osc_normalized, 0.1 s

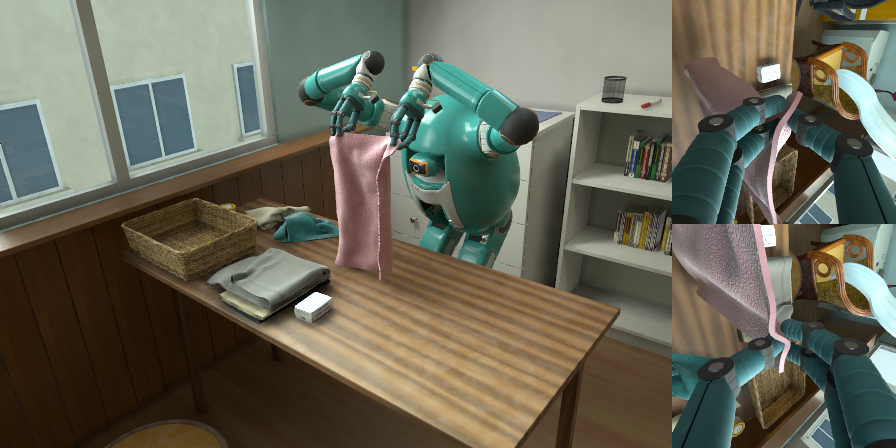R 509 -15 1173, 68 7 -73, 72 8 69, 0, tips 0 -7 146, 12 5 147, -12 5 148. L 482 185 1169, 67 8 -74, 73 8 68, 0, tips 0 9 147, 12 -6 148, -12 -4 148. Base. Camera 1506 1155 1557, -58 -71 -40, -75 65 -6

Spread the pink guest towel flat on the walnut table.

[0.006, 0.002, 0.041, 0.000, 0.000, 0.000, 1.00, 0.000, 0.000, 0.000, 0.000, 0.000, 0.000, 0.000, 0.000, 0.000, 0.004, 0.001, 0.046, 0.000, 0.000, 0.000, 1.00, 0.000, 0.000, 0.000, 0.000, 0.000, 0.000, 0.000, 0.000, 0.000, 0.000, 0.000, 0.000]
